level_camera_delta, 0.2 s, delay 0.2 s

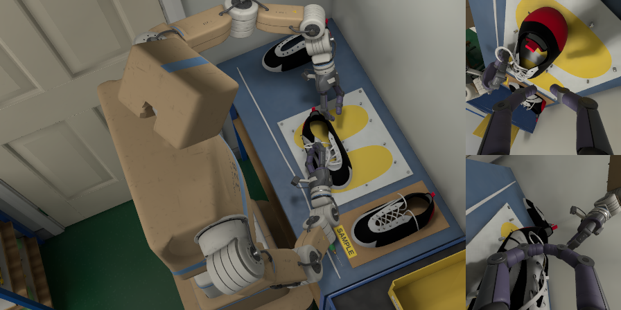R 52 1577 741, -7 3 100, 41 -91 6, 0, tips 0 -8 131, 0 5 132. L 120 1534 821, 19 82 -54, 57 36 74, 21, tips 0 19 146, 0 -18 146. Base. Camera 1660, -11 90 41, 99 12 0

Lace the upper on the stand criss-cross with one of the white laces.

R505509506499508520500t500506496i500489493 L500500500500500500499t500500500i500500500 B500500500
